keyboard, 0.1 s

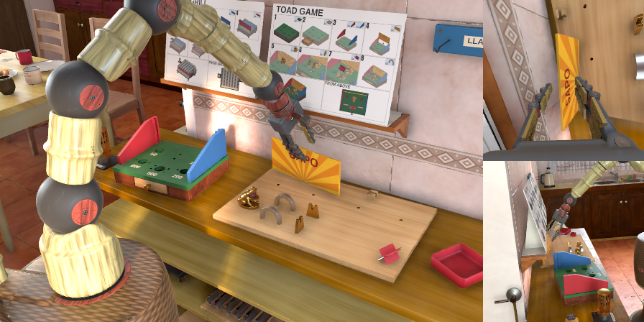R 152 672 1375, 39 84 37, -61 54 -59, 52. Base. Camera 829, -3 46 89, 100 6 0

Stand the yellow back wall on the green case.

> d3 f7 w4
